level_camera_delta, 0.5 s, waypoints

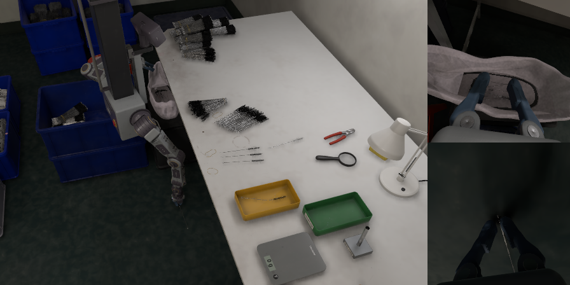R -208 2037 1448, -2 100 3, 93 0 37, 6. L -388 1454 2091, 80 58 17, 22 -1 -98, 28. Base. Camera 2058, 1 72 70, 100 -1 0

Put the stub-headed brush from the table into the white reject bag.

R499503500500500500502 L500500500 B500500500
